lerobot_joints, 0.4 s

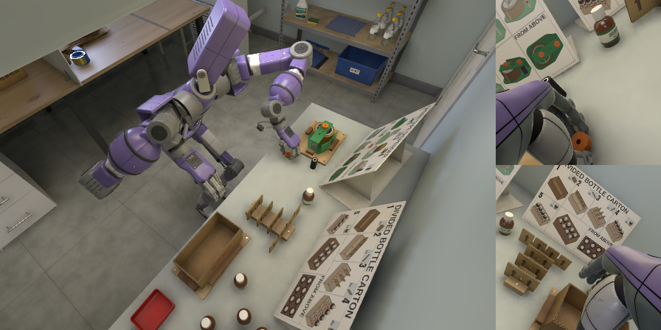R joints 150 83 -69 127 94 -98 44, 410 -305 238, 0 0 -100, 100 0 0, 96, tips 15 -12 123, 21 106 124, 4 106 125, -13 107 122. L joints 142 44 -111 135 53 -77 97, 473 98 16, 0 0 -100, -100 0 0, 22, tips 15 -29 124, 25 -64 125, 6 -66 125, -10 -44 56. Torso joints 261. Base. Camera 794 -569 935, -38 46 -81, 80 60 -3
{"right_j1.pos": 150.5, "right_j2.pos": 82.8, "right_j3.pos": -68.6, "right_j4.pos": 127.2, "right_j5.pos": 93.9, "right_j6.pos": -97.8, "right_j7.pos": 44.4, "right_grip.pos": 100, "right_thumb_x.pos": 15.0, "right_thumb_y.pos": -12.0, "right_thumb_z.pos": 123.1, "right_index_x.pos": 21.1, "right_index_y.pos": 105.6, "right_index_z.pos": 124.2, "right_middle_x.pos": 4.0, "right_middle_y.pos": 106.3, "right_middle_z.pos": 125.3, "right_ring_x.pos": -12.5, "right_ring_y.pos": 106.7, "right_ring_z.pos": 121.6, "left_j1.pos": 141.8, "left_j2.pos": 44.4, "left_j3.pos": -110.6, "left_j4.pos": 134.6, "left_j5.pos": 53.1, "left_j6.pos": -77.1, "left_j7.pos": 97.4, "left_grip.pos": 22, "left_thumb_x.pos": 15.3, "left_thumb_y.pos": -28.5, "left_thumb_z.pos": 124.1, "left_index_x.pos": 24.9, "left_index_y.pos": -64.3, "left_index_z.pos": 125.4, "left_middle_x.pos": 6.3, "left_middle_y.pos": -65.8, "left_middle_z.pos": 125.1, "left_ring_x.pos": -9.9, "left_ring_y.pos": -43.7, "left_ring_z.pos": 55.5, "t1.pos": 261.0, "forward.pos": 0.0, "left.pos": 0.0, "turn_left.pos": 0.0}

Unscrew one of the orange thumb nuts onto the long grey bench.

{"right_j1.pos": 150.5, "right_j2.pos": 82.8, "right_j3.pos": -68.6, "right_j4.pos": 127.2, "right_j5.pos": 93.9, "right_j6.pos": -97.8, "right_j7.pos": 44.4, "right_grip.pos": 100, "right_thumb_x.pos": 14.9, "right_thumb_y.pos": -12.0, "right_thumb_z.pos": 123.1, "right_index_x.pos": 21.1, "right_index_y.pos": 105.6, "right_index_z.pos": 124.3, "right_middle_x.pos": 3.9, "right_middle_y.pos": 106.3, "right_middle_z.pos": 125.3, "right_ring_x.pos": -12.6, "right_ring_y.pos": 106.7, "right_ring_z.pos": 121.6, "left_j1.pos": 143.5, "left_j2.pos": 44.7, "left_j3.pos": -109.0, "left_j4.pos": 134.8, "left_j5.pos": 56.1, "left_j6.pos": -77.8, "left_j7.pos": 96.1, "left_grip.pos": 39, "left_thumb_x.pos": 15.2, "left_thumb_y.pos": -20.0, "left_thumb_z.pos": 124.1, "left_index_x.pos": 24.4, "left_index_y.pos": -71.6, "left_index_z.pos": 125.4, "left_middle_x.pos": 6.3, "left_middle_y.pos": -73.2, "left_middle_z.pos": 125.1, "left_ring_x.pos": -9.9, "left_ring_y.pos": -41.0, "left_ring_z.pos": 61.2, "t1.pos": 261.0, "forward.pos": 0.0, "left.pos": 0.0, "turn_left.pos": 0.0}
